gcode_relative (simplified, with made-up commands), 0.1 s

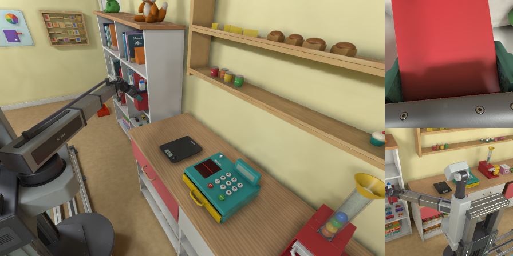R 671 531 837, 71 -2 -70, 3 100 -1, 90. Base. Camera 204 -747 1457, 52 64 -56, 80 -59 7

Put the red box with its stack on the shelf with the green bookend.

G91 G1 X19.4 Y3.2 Z0.2 A0.0 B0.0 C0.0 S84.9
